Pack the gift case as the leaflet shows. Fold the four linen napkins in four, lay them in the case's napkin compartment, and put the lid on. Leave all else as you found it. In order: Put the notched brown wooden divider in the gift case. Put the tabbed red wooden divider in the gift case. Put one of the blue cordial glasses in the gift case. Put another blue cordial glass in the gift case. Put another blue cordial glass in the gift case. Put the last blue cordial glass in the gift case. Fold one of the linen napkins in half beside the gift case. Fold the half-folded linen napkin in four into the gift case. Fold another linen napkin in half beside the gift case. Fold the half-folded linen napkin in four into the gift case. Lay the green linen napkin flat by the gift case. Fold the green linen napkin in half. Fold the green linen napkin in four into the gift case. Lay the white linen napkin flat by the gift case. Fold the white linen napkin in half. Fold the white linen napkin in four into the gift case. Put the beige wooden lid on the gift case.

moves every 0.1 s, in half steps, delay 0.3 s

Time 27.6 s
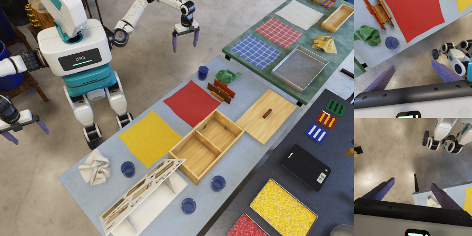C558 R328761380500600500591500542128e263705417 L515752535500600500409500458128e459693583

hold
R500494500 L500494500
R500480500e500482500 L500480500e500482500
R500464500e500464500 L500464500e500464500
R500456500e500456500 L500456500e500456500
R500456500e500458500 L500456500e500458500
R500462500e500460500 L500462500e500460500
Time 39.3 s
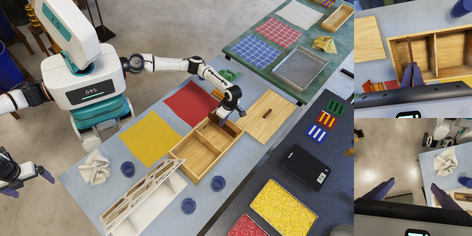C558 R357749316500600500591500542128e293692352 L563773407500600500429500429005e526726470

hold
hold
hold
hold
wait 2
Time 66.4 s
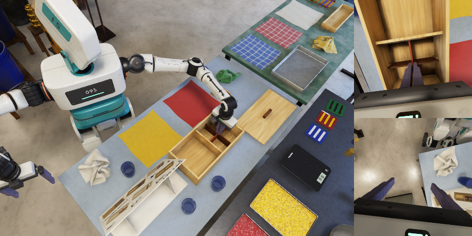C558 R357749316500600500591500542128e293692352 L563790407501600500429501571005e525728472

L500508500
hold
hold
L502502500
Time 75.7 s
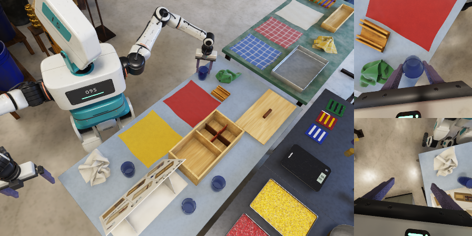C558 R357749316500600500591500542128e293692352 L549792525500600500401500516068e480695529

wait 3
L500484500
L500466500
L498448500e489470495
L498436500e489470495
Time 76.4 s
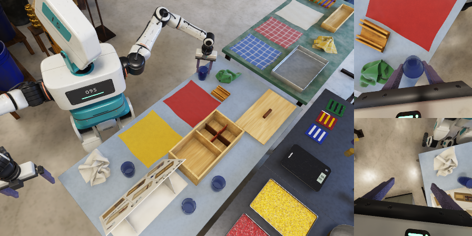C558 R358749316500600500591500542128e293692352 L549791525500600500401500516065e479694529

L500426500e487472495
L500422498
L501426492
L502434484
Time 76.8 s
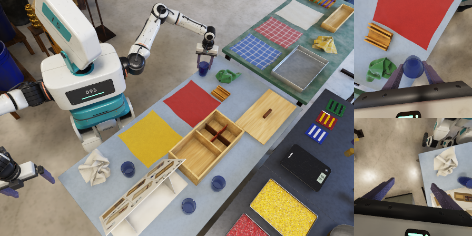C558 R357749316500600500591500542128e293692352 L548778525500600500401500516065e477688528

L503448472
L506460457
L508474445
L509486435
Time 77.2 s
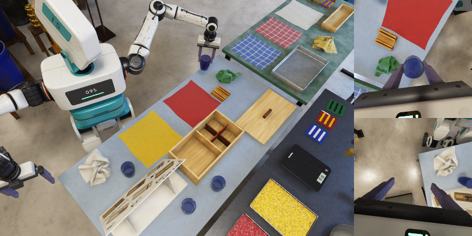C558 R357749316500600500591500542128e293692352 L549764521500600500401500516065e475683527

L508494425
L510498421
L510498419e532488479
L510500419e534488476
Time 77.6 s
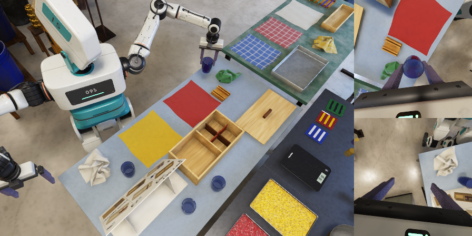C558 R357749316500600500591500542128e293692352 L551760507500600500401500516065e478680524

L510500419
L510498421
L510498421
L510500419
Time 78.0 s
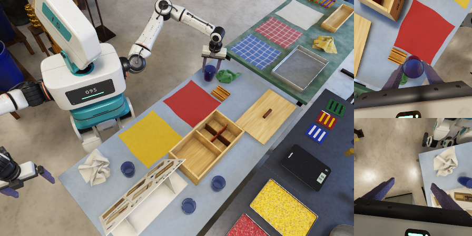C558 R358749316500600500591500542128e293692352 L553760489500600500401500516065e486678519

L510500419
L510498421500500500500
L512498420
L512500418
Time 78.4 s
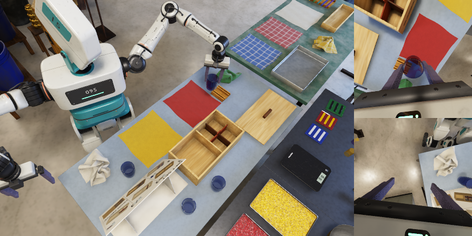C558 R357749316500600500591500542128e293692352 L555760472500600500401500516065e494679513

L510500419e542514461
L510498421
L510498421
L512498418
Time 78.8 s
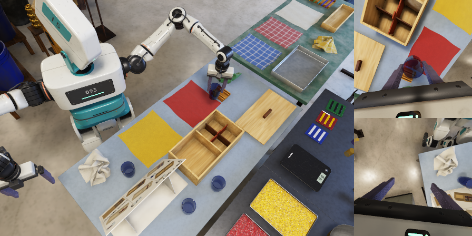C558 R358749316500600500591500542128e293692352 L558760454500600501401500516065e504682505

L512500418
L510500419
L509502431e536546456
L508504445e524522459
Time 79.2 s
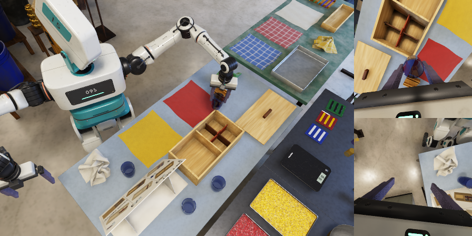C558 R357749316500600500591500542128e293692352 L560760437500600501401500516065e515690496

L505512455e514498464
L503530468
L502538482
L501536494
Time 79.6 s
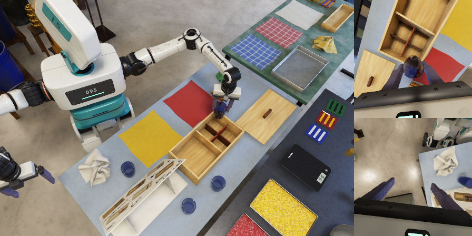C558 R358749316500600500591500542128e293692352 L562762424500600501401500516065e521696486

L500524498
L498512500
hold
L500498500
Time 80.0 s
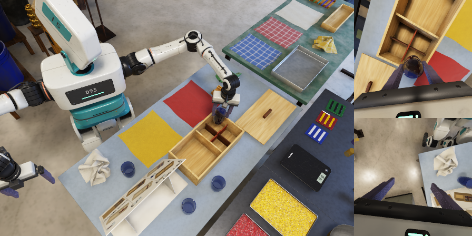C558 R358749316500600500591500542128e293692352 L562770422500600500401500516065e522697485

hold
hold
hold
hold
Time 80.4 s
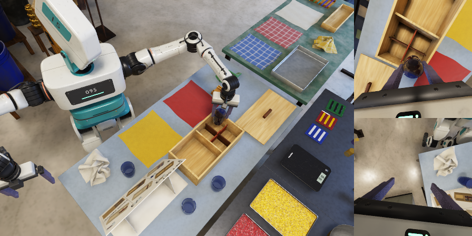C558 R357749316500600500591500542128e293692352 L562770422500600500401500516065e522698485

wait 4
L500500500
L500504500
L500508500
L500510500
L500510500
L500510500
L500510500
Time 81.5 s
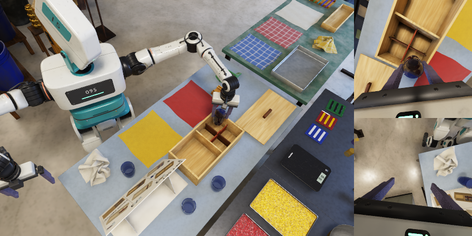C558 R357749316500600500591500542128e293692352 L562772422500600500401500516065e522698485

L498510500
L498510500
L500510500
L500510500
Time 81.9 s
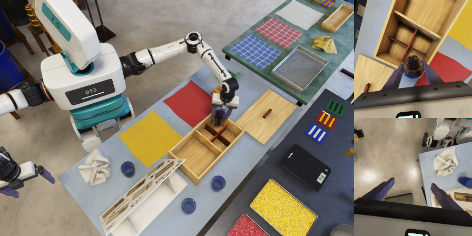C558 R357749316500600500591500542128e293692352 L562774422500600500401500516065e522699485

L500510500
L500510500
L500510500
L500510500
